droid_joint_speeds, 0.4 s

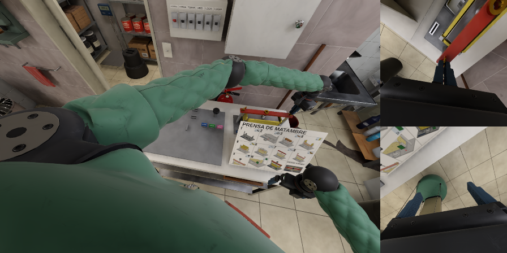R joints -5 55 -26 138 44 -98 52, 411 -305 162, 0 0 -100, 0 -100 0, 110. L joints 76 -9 -98 46 85 -75 -167, 885 -273 188, -2 -2 -100, 69 72 -3, 4. Torso joints 929. Base. Head 29 57. Camera 125 25 854, 47 26 -84, 48 -88 -1

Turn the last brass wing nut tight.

[0.00, 0.00, 0.00, 0.00, 0.00, 0.00, 0.00, 0.00, 0.00, 0.00, 0.00, 0.00, -0.01, 0.00, 0.00, 0.60, 0.000, 0.000, 0.000, 0.000, 0.00, 0.00]
